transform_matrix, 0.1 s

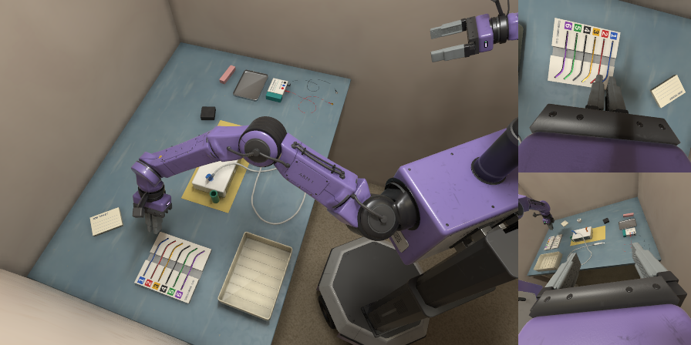R 418 -121 1236, 48 76 -43, 82 -57 -11, 94. L 329 758 934, -36 30 -88, 64 77 0, 10. Base. Camera -131 550 1894, 47 -13 -87, -35 -94 -5
right matrix: 0.328 0.816 0.475 0.418 0.304 -0.568 0.765 -0.121 0.894 -0.106 -0.435 1.236; gripper: 0.094
left matrix: -0.682 0.637 -0.360 0.329 0.564 0.771 0.296 0.758 0.466 -0.001 -0.885 0.934; gripper: 0.010
base: 0.000 0.000 0.000

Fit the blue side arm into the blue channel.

done
